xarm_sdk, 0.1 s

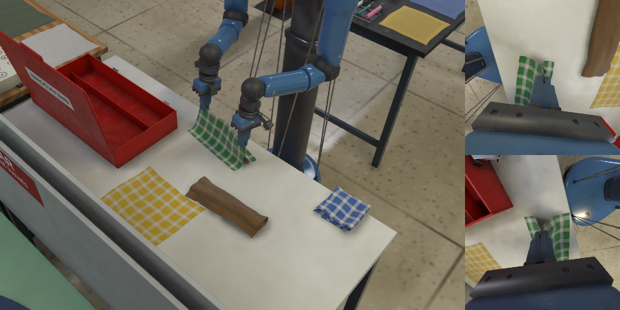R 369 -95 106, 13 -2 -99, -97 18 -13, 2. L 414 133 105, 13 -3 -99, 97 -19 13, 2. Base. Camera 1357 899 1305, -53 -45 -72, -67 74 3
right.set_servo_cartesian([369.4, -94.6, 105.6, -172.5, 0.0, -100.6])
right.set_gripper_position(22)
left.set_servo_cartesian([414.3, 133.3, 105.4, 172.4, 0.2, 79.1])
left.set_gripper_position(22)
base.move(0.0, 0.0, 0.0)

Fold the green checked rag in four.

right.set_servo_cartesian([376.6, -98.7, 122.3, -170.5, 0.1, -104.1])
right.set_gripper_position(0)
left.set_servo_cartesian([434.0, 126.6, 122.2, 170.4, 0.1, 75.6])
left.set_gripper_position(0)
